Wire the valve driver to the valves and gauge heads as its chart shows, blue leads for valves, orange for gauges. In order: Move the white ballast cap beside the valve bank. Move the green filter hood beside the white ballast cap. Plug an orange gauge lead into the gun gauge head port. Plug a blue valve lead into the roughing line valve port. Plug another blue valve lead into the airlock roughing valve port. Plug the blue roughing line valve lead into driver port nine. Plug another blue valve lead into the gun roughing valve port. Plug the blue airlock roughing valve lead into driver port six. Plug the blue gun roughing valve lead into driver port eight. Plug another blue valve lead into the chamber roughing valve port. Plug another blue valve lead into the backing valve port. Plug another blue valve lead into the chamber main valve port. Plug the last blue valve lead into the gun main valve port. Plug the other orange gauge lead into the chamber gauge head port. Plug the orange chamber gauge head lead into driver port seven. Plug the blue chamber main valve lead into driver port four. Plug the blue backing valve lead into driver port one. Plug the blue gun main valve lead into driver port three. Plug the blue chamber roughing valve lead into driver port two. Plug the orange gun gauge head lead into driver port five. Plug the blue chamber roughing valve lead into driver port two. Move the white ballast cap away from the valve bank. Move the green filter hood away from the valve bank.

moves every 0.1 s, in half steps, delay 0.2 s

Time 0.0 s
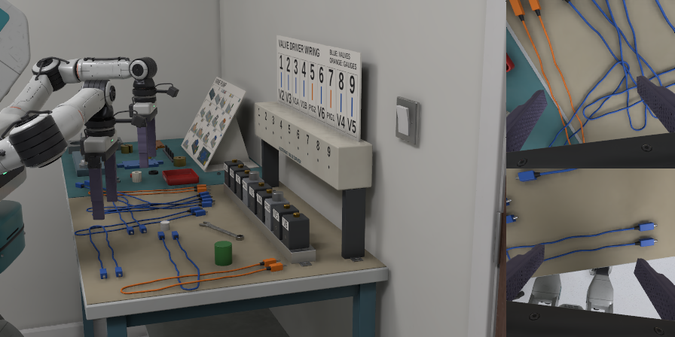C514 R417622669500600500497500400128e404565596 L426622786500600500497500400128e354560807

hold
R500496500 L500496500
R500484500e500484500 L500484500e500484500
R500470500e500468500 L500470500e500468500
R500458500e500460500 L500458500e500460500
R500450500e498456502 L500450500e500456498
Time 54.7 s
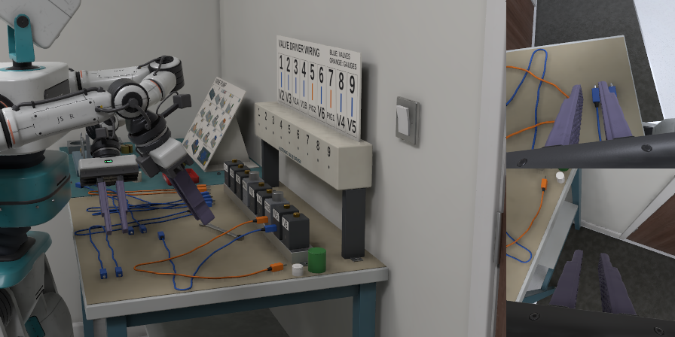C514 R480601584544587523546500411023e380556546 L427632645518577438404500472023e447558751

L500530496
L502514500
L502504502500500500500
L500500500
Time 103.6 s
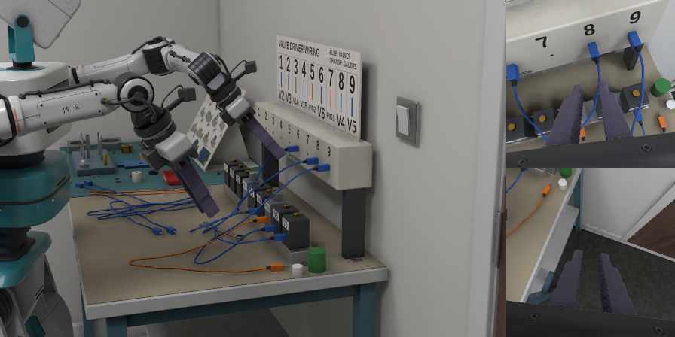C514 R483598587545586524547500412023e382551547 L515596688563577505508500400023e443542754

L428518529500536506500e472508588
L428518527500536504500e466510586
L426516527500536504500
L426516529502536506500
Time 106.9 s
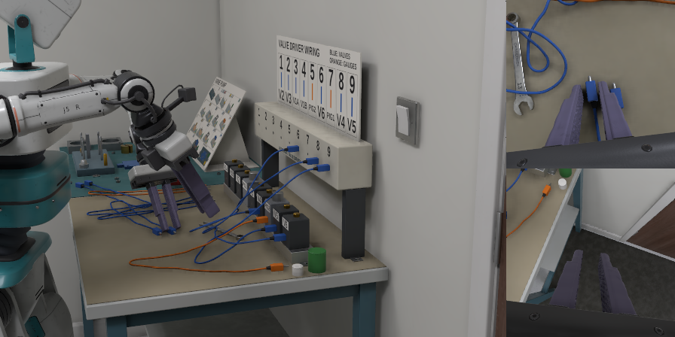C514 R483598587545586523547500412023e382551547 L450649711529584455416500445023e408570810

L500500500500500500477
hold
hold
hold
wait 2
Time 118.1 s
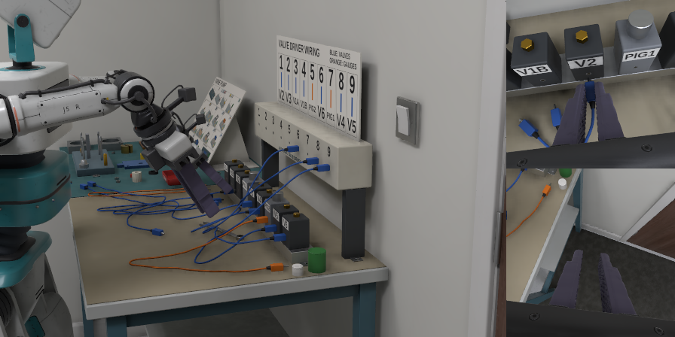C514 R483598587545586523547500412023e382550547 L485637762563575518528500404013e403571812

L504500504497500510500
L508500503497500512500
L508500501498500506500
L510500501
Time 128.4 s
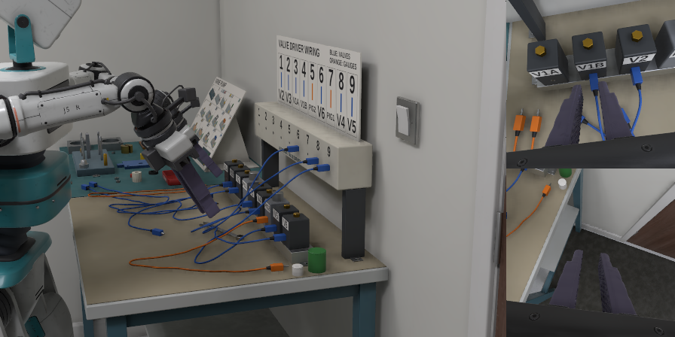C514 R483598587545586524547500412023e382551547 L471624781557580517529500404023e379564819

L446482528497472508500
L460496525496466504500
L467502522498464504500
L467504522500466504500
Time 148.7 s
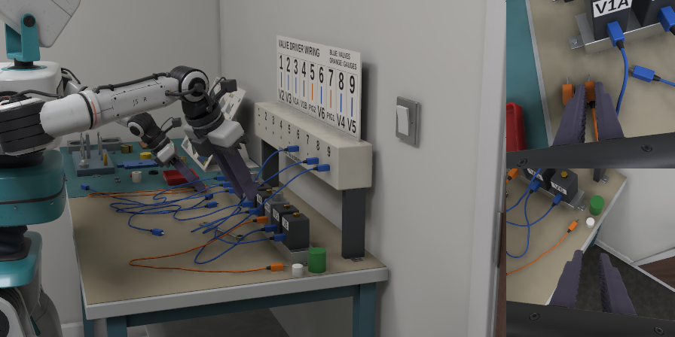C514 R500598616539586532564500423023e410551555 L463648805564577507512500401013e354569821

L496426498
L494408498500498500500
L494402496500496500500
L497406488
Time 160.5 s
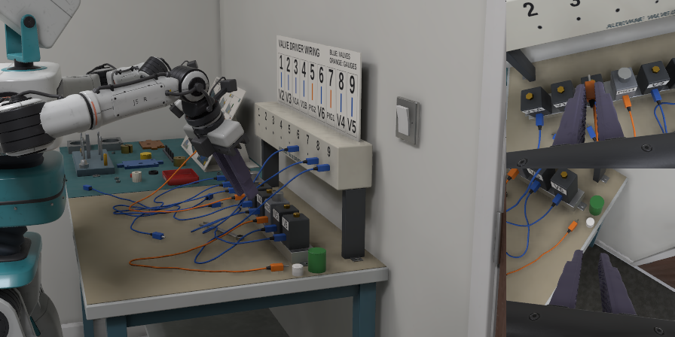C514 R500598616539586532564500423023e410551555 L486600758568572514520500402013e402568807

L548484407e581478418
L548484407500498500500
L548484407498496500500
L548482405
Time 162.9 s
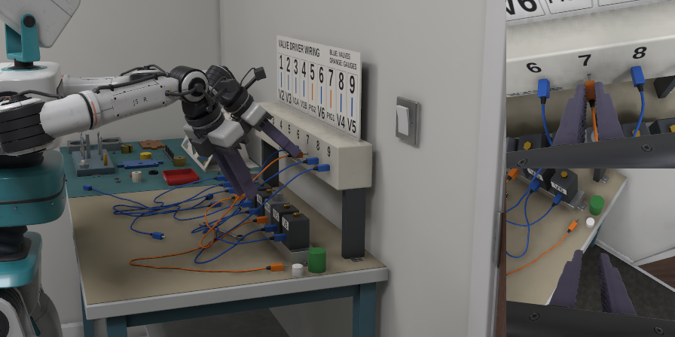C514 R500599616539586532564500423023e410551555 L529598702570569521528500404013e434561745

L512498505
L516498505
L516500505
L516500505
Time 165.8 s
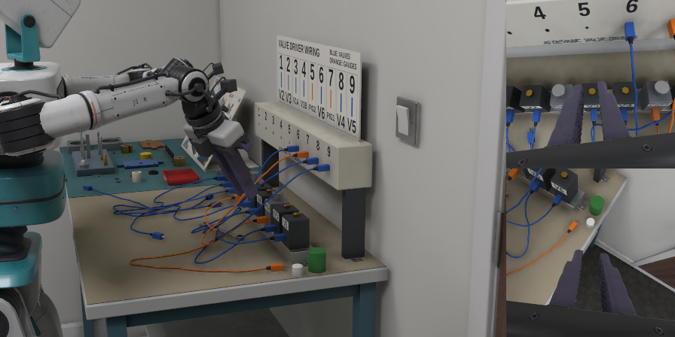C514 R500598616539586532564500423023e410551555 L495600733562574526540499408020e424565782

L431524585499488508500
L433522585499490508500e438506568
L433524583497490508500
L435530580497488508500
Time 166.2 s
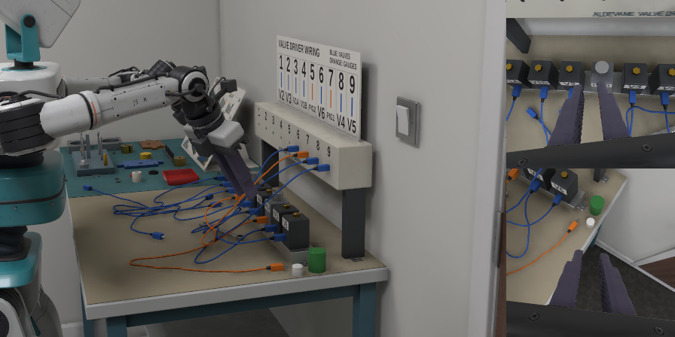C514 R500598616539586532564500423023e410551555 L479605754555578529547499412020e412568798

L448552568498490506500
L465576550498494504500
L486594531
L501600514500498502500e484534503
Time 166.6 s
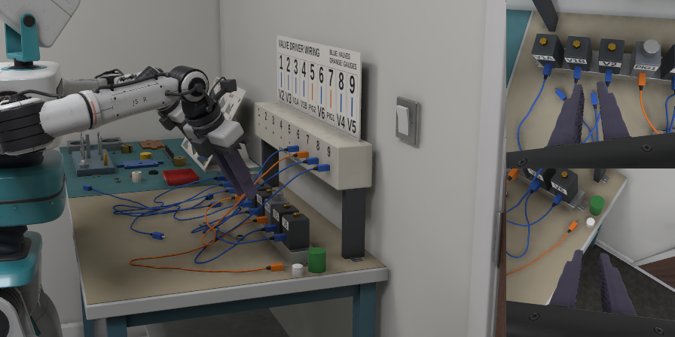C514 R500598616539586532564500423023e410551555 L469619767551580531553499415020e397573809

L506592506e496528496
L506576502
L504552502
L502530502
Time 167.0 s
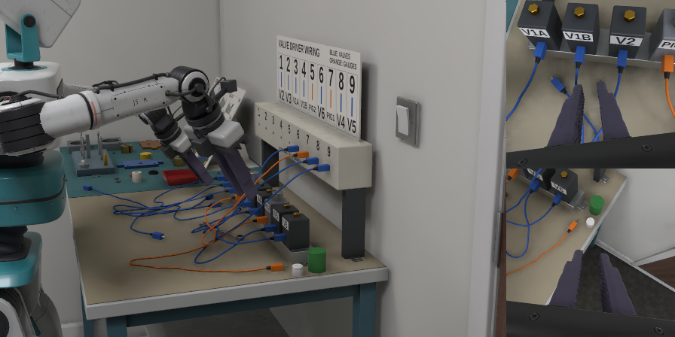C514 R500599616539586532564500423023e410551555 L470637768550581531553500415020e395580810

L500512500
hold
L500500500
hold
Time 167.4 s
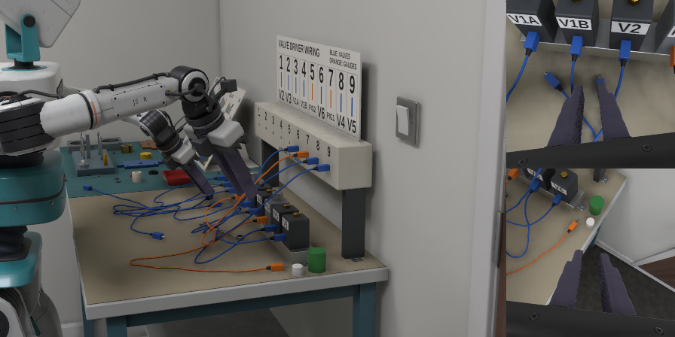C514 R500598616539586532564500423023e410551555 L471641768550581531553500415020e394582809

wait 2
L506514504500504500500
L512524505500508500500
L516520495
L517510483
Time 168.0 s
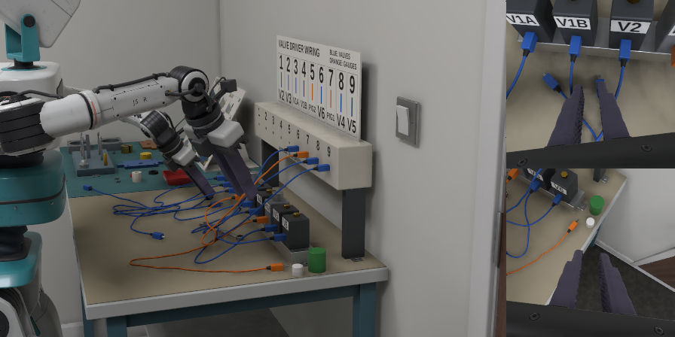C514 R500598616539586532564500423023e410551555 L472643769551581530550500414020e394583809

L513508485
L508510495
L504516500
L504520502
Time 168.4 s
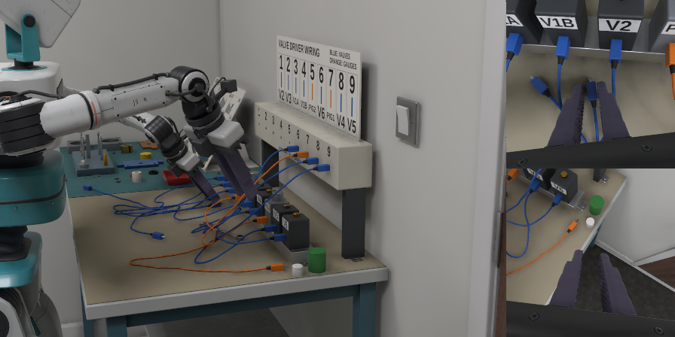C514 R500599616539586532564500423023e410551555 L475646767551581530550500413020e396584807

L502514500
hold
L500500500
hold
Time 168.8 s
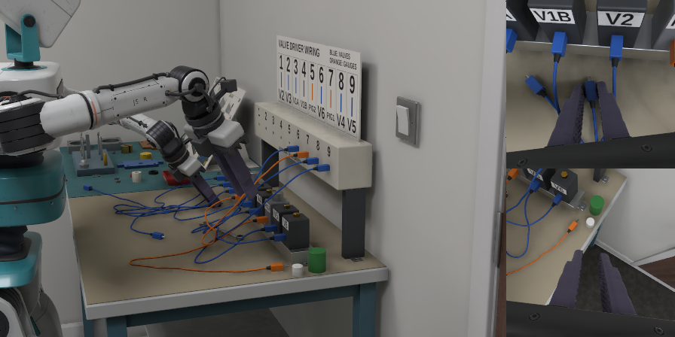C514 R500598616539586532564500423023e410551555 L475649767551581529550500413020e396586807

L500500500500500500480
L500500500
hold
hold
hold
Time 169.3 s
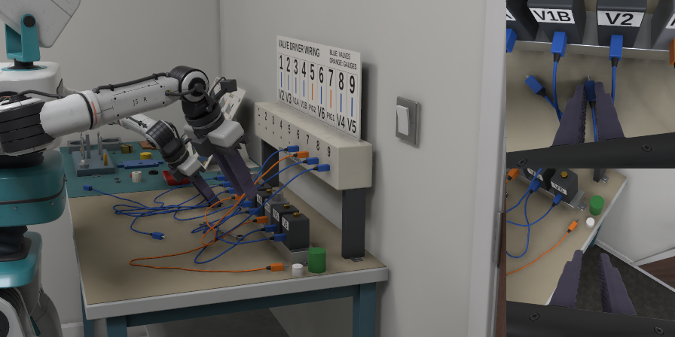C514 R500598616539586532564500423023e410551555 L475649767551581529550500413013e396586807

hold
L498478500500502500500
L496452498
L494426496500502500500e501466510
L492408497500504500500e503454510
L490402499
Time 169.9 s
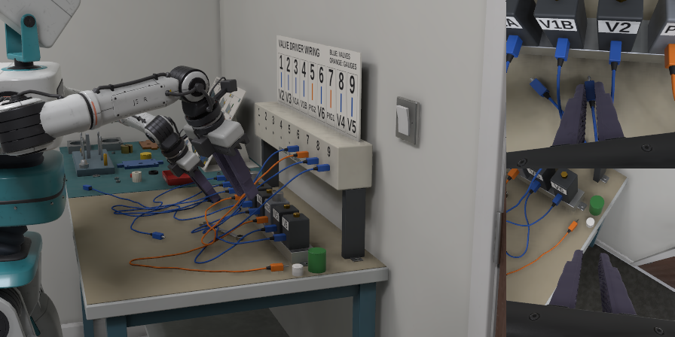C514 R500598616539586532564500423023e410551555 L474641766552581529549500413013e396581808

L494402496500504502500
L507406489502506500500
L527412480502508500500
L552428470500510500500
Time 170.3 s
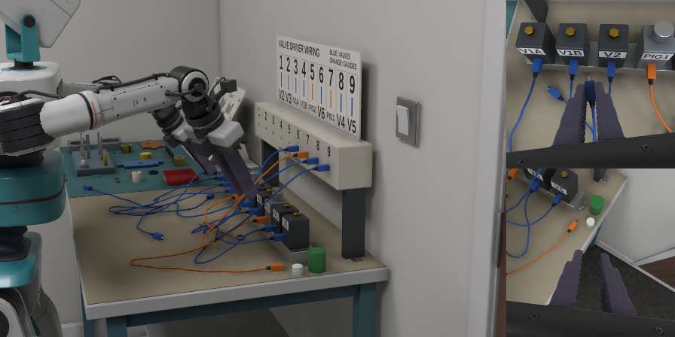C514 R500598616539586532564500423023e410551555 L474617765553581526545500411013e397572810

L570444463500512498500
L580452461502514496500e552476461
L584456460502514496500e549474459
L586462464500514496500e545476459
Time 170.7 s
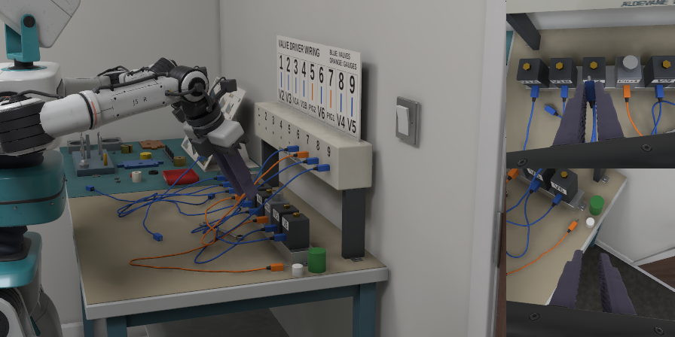C514 R500598616539586532564500423023e410551555 L485604758555581523538500408013e408567802

L588470472500512496500
L581486487500508498500
L570502501500506498500
L549508509
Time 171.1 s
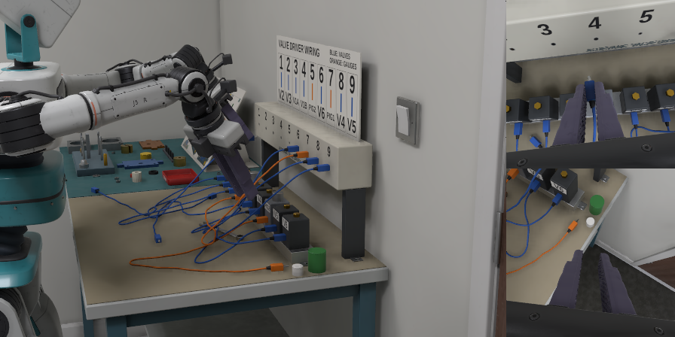C514 R500599616539586532564500423023e410551555 L504597751557580518529500404013e418563792

L529508510
L512506505
hold
hold
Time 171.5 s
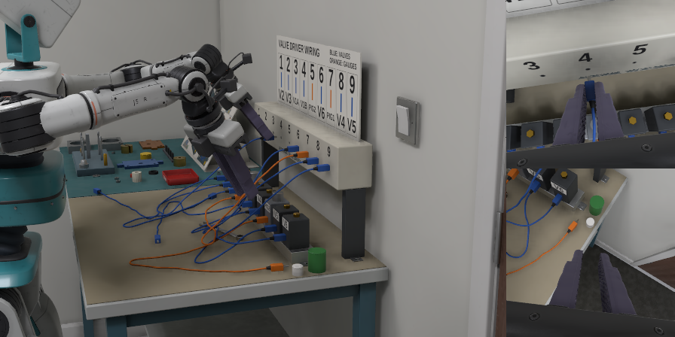C514 R500598616539586532564500423023e410551555 L514598752558580516527500404013e420564789

hold
L502500502
L504500502502498498500
L508500501
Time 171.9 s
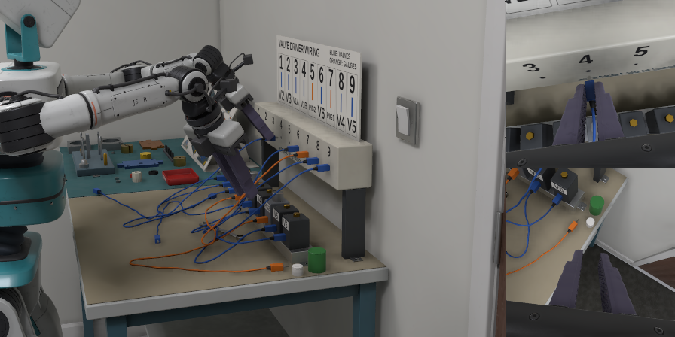C514 R500598616539586532564500423023e410551555 L514598752559579517528500404013e420564789

L510502503
L510500503
L510500503
L512498505
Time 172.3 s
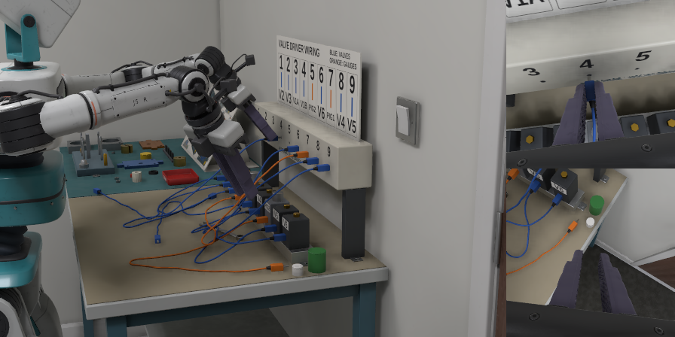C514 R500598616539586532564500423023e410551555 L516599753559579517528500404013e421564788

L514498505
L516500507
L518500507
L519500509
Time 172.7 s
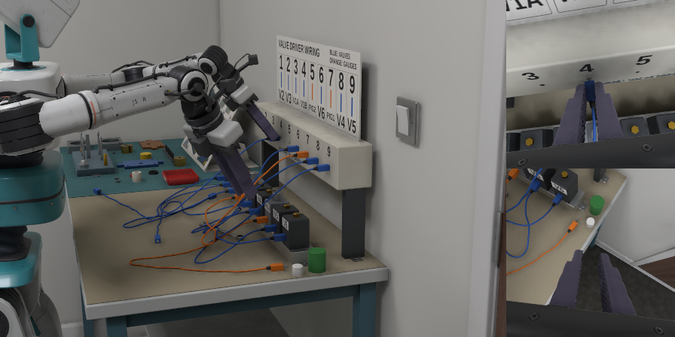C514 R499598616539586532564500423023e410551555 L517598753558580517528500404013e421563787

hold
hold
L504500504
L498500502500500496510
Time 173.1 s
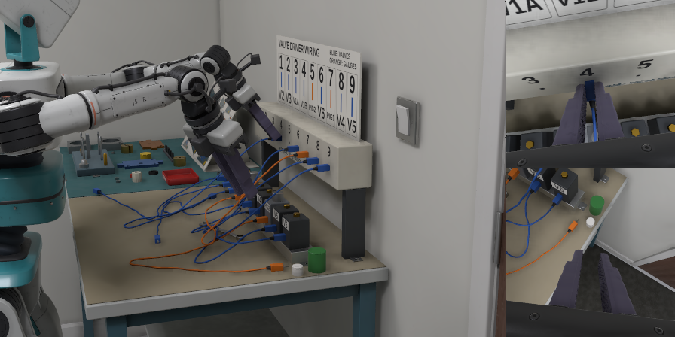C514 R499598616539586532564500423023e410551555 L518598753558580517528500404013e422563786

L496500500500500498507
hold
hold
L496498500
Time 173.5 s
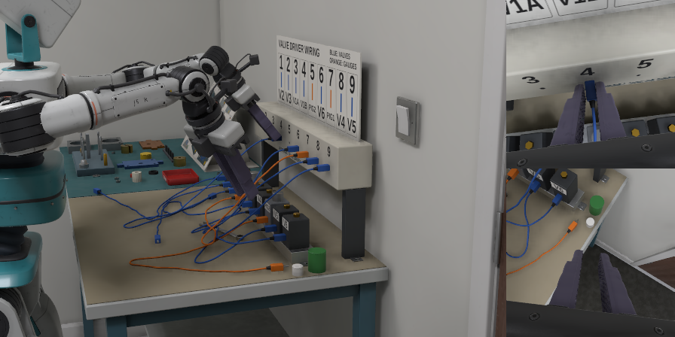C514 R500598616539586532564500423023e410551555 L518598753559579517528500404023e421564787

L480490495
L459482491500498500500
L436484500500488502500e480488525
L421492517498478504500
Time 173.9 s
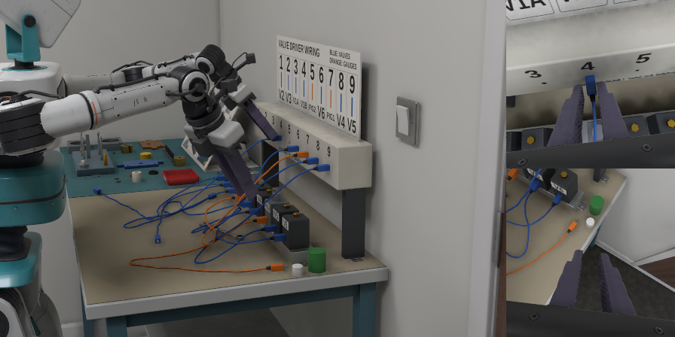C514 R500599616539586532564500423023e410551555 L513596752559579518528500404020e420563789

L428506533496472506500
L441518542497468508500
L445526548497466508500
L445526548497466508500
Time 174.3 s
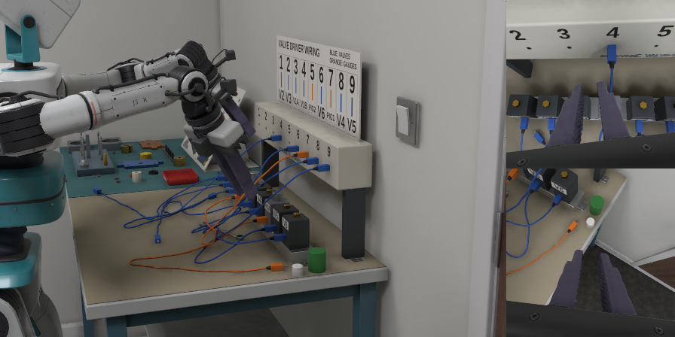C514 R500598616539586532564500423023e410551555 L496598760550582529550500413020e415563795

L445524548497468508500
L447524546494468506500e479500521
L447524546494466506500e476488524
Re500496500 L445524544494466506500e474480524
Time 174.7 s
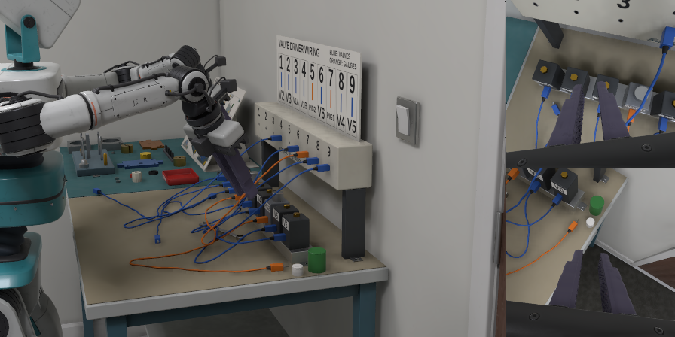C514 R500599616539586532564500423023e410552555 L486603770540584536568500426020e411565800

L445526544494468504500e468482526
Re500502500 L449532543494468504500e470486524
L458554539496474504500e473500520
L472578532496480504500e479520517
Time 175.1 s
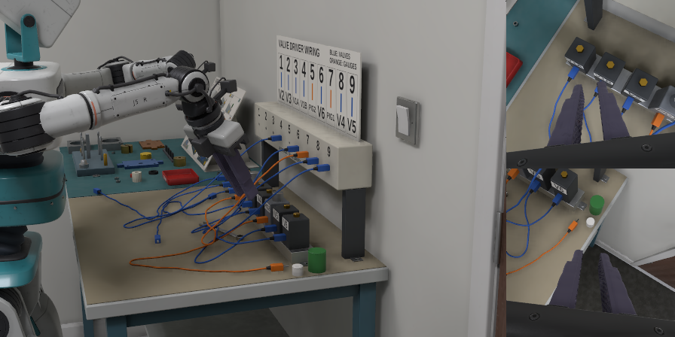C514 R500598616539586532564500423023e410551555 L473610781526587541585499448020e404561806

L487594521e487532509
L499598512
L502588506500500500500
L504574504
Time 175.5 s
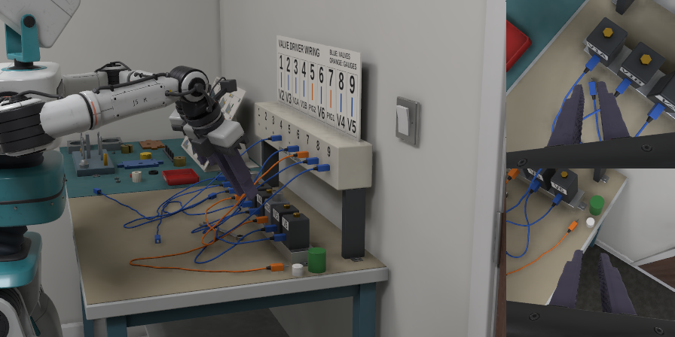C514 R500599616539586532564500423023e410551555 L470631785521588542589501454020e400567808

L502550504
L500530502
L500512502
hold
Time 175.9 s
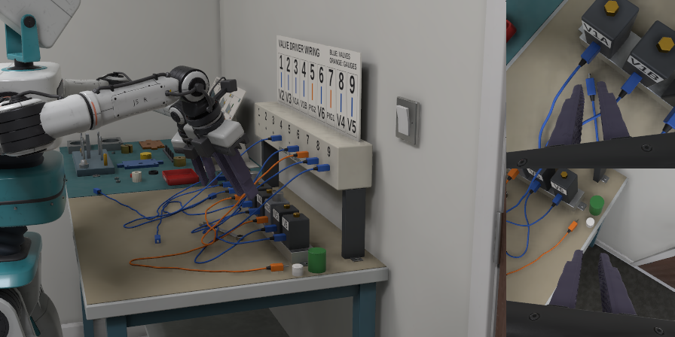C514 R500598616539586532564500423023e410551555 L471641786521588542589500454020e400573808

hold
hold
hold
L504520506
L509538511
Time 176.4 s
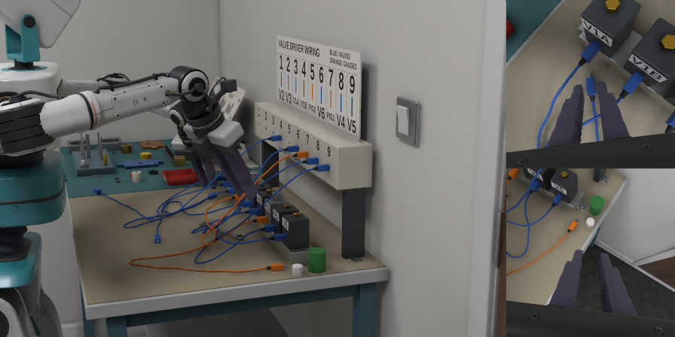C514 R500598616539586532564500423023e410551555 L471641786522588542589500454020e400573808

L507536510
L502526506
L500516502
L500510500
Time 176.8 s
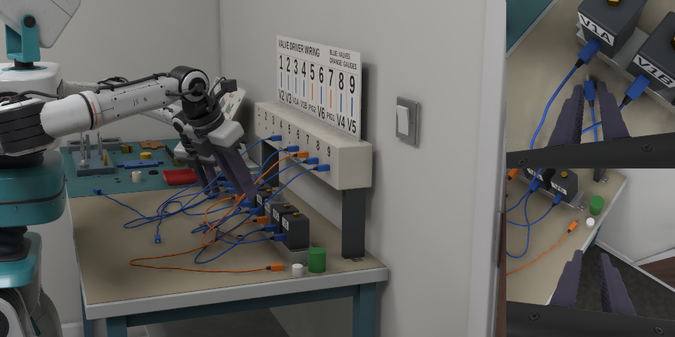C514 R500598616539586532564500423023e410551555 L472648788522588542589500454020e400576807

hold
hold
L500500500500500500480
hold
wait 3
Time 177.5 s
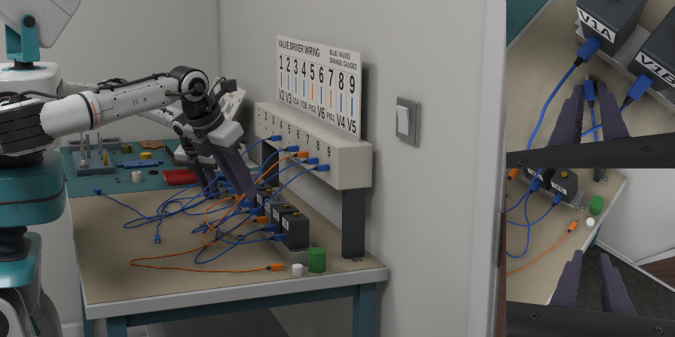C514 R500598616539586532564500423023e410551555 L472649788522588541589500454020e400576807

hold
hold
hold
L498478500500502500500e498482504
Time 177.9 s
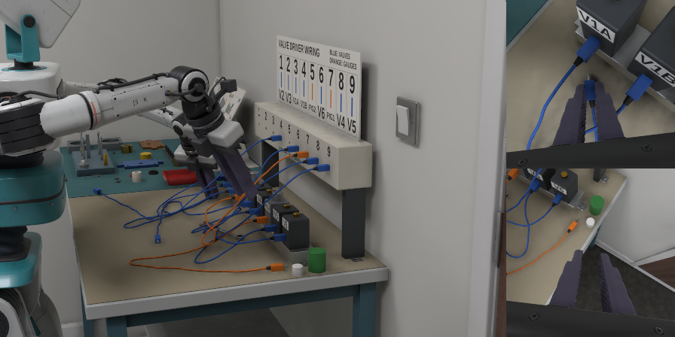C514 R500598616539586532564500423023e410551555 L472649788522588541589500454013e400576807

L496450498500506500500
L492422497500510500500
L492404497500512500500
L492398497500512500500
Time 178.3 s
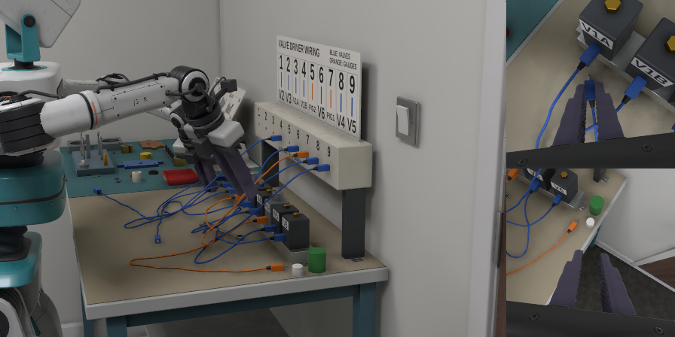C514 R500598616539586532564500423023e410551555 L471639787524588540586500450013e398571809

L494398498500514502500e487456511
L504404504500520502500
L515416511500526502500
L525440518500530502500
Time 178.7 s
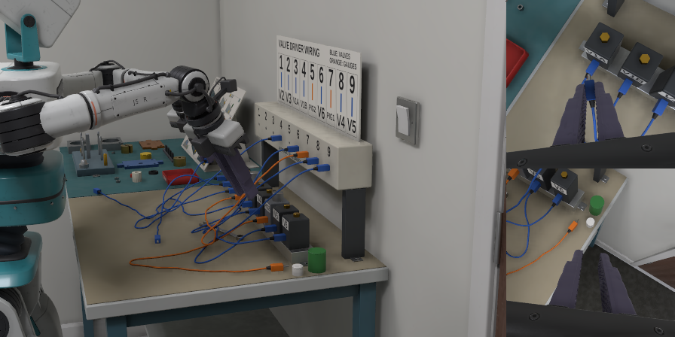C514 R500598616539586532564500423023e410551555 L470616787529588537579500439013e395562812

L534460524498534500500
L538468526498534500500
L538468526500534500500
L536470524500534500500
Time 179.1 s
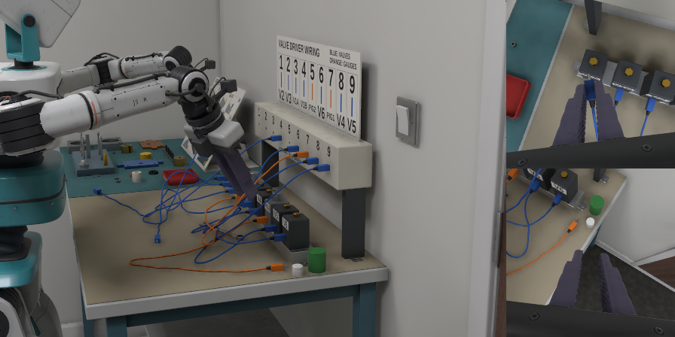C514 R500598616539586532564500423023e410551555 L477605792536589528562500421013e391559813

L536470524500534500500
L542470527500534500500
L550476527500532500500
L558492524500522500500e529488484
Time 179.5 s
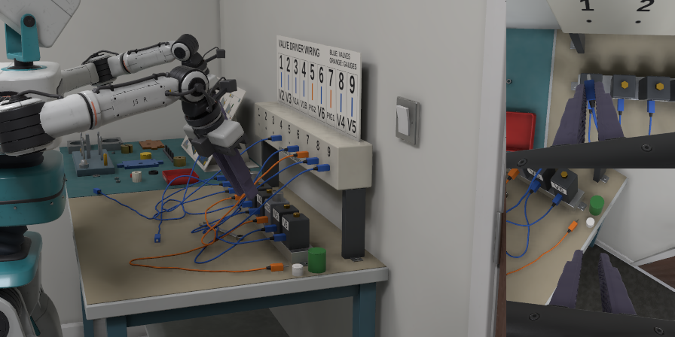C514 R500598616539586532564500423023e410551555 L487598798541590515536500407013e391558813

L562506522502512498500
L549508517502506498500
L529508510
hold
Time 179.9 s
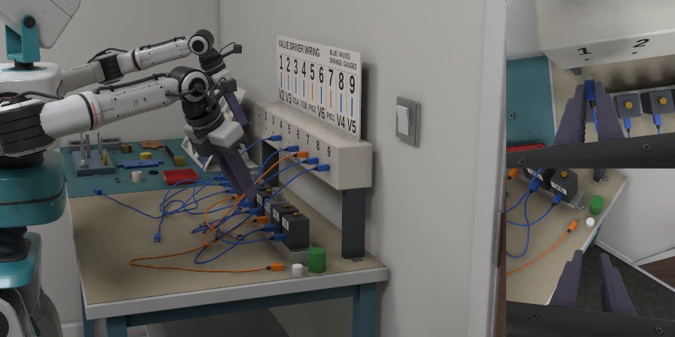C514 R500599616539586532564500423023e410551555 L498598802543590512527500404013e398557809

L502500500
L500500500
hold
hold
L504500502502500498500
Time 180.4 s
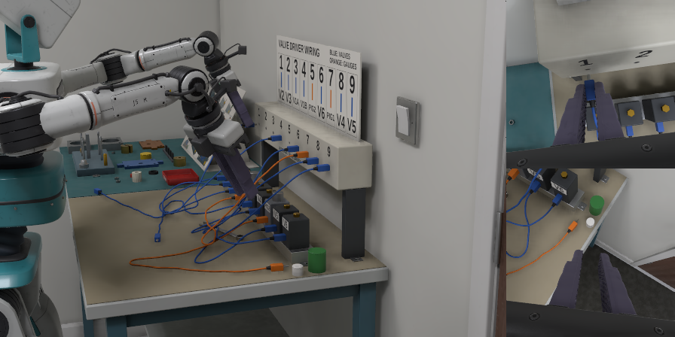C514 R500598616539586532564500423023e410551555 L500599803543589512527500404013e399557809

L508502503502498494500
L510502503
L510500503
L510500503
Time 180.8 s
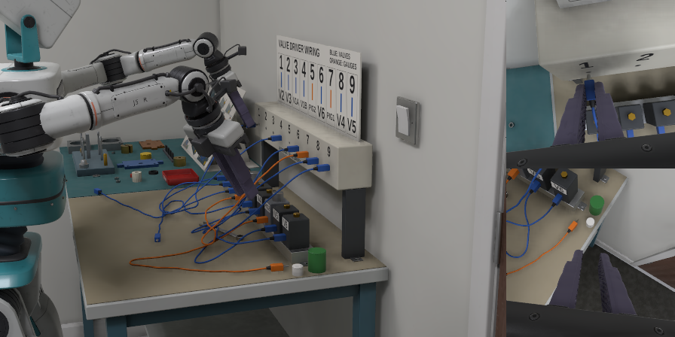C514 R500598616539586532564500423023e410551555 L501599803545588513528500404013e399557809

L512502505502500500500
L514502507
L516502507
L518502507
